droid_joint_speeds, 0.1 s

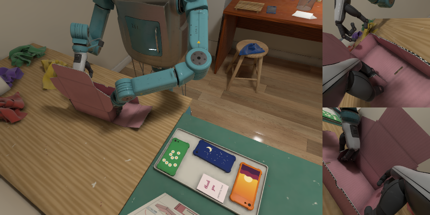R joints 35 17 -28 125 18 -102 22, 475 -123 106, 1 -2 -100, 96 29 1, 38, tips 16 10 115, 15 84 117, 6 43 74. L joints 71 29 -76 79 92 -57 -46, 520 63 18, 1 -1 -100, -7 100 -1, 0, tips 17 -42 122, 23 -54 124, 5 -56 123. Torso joints 270. Base. Camera 879 546 664, -56 -36 -75, -48 87 -6

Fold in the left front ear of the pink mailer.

[0.04, 0.13, 0.05, -0.07, 0.46, 0.29, -0.51, 0.64, 0.007, 0.019, 0.001, 0.011, -0.029, 0.000, 0.000, 0.000, 0.000, 0.00, 0.00, 0.00, 0.01, 0.00, 0.00, 0.00, 1.00, 0.000, 0.000, 0.000, 0.000, 0.000, 0.000, 0.000, 0.000, 0.000, 0.000, 0.000, 0.000, 0.00]
